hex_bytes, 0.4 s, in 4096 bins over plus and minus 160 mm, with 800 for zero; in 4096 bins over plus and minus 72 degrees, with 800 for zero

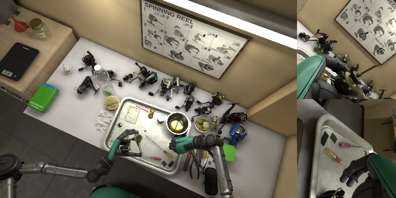R 148 982 150, -23 86 46, -86 5 -51, 24, tips 15 28 124, 24 66 125, 6 67 125, -10 40 66, -21 39 60. L -48 865 127, 97 16 17, 17 2 -99, 84, tips 14 5 125, 24 -91 126, 6 -97 126, -10 -43 56, -22 -42 51. Base. Camera 1039, 0 93 36, 100 0 0

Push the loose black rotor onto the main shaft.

7F080490880F801817BFA80080080080080080080080080080080080080080080080080080080080080047280F7FF7FF800800800800800800800800800800800800800800800
